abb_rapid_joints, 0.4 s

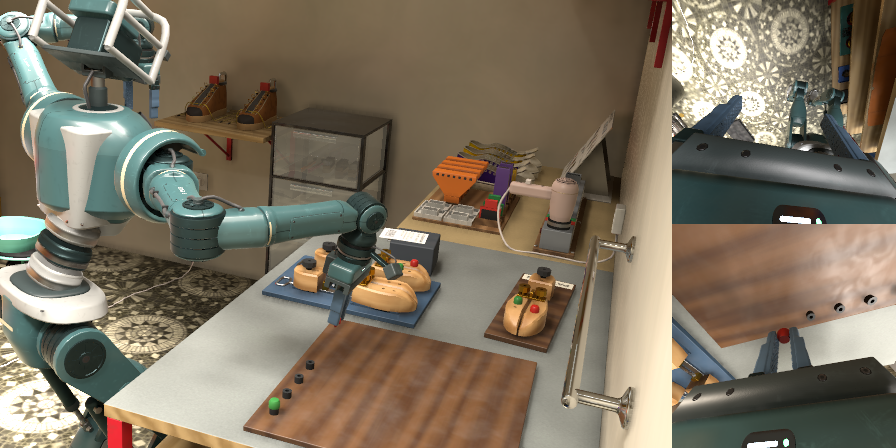R joints 88 118 -87 104 -81 97 53, 193 -571 101, -8 16 -98, -91 -41 1, 17. L joints 0 126 31 119 -44 94 -139, 301 288 317, 0 0 -100, 0 -100 0, 110. Torso joints 322. Base. Camera -756 -1481 728, 68 66 -32, 72 -69 7
T_ROB_R: MoveAbsJ [88.2,117.8,-87.5,104.1,-81.3,97.3,52.7], vmax, fine, tool0;
T_ROB_R: g_MoveTo 17.0;
T_ROB_L: MoveAbsJ [-0.1,125.8,30.9,119.1,-44.3,94.5,-138.8], vmax, fine, tool0;
T_ROB_L: g_MoveTo 110.0;
Set_torso [322.1];
Set_base [0.0,0.0,0.0];

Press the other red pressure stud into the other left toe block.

T_ROB_R: MoveAbsJ [86.5,99.0,-85.5,97.2,-80.5,95.7,63.9], vmax, fine, tool0;
T_ROB_R: g_MoveTo 8.1;
T_ROB_L: MoveAbsJ [0.0,125.8,30.9,119.1,-44.3,94.5,-138.8], vmax, fine, tool0;
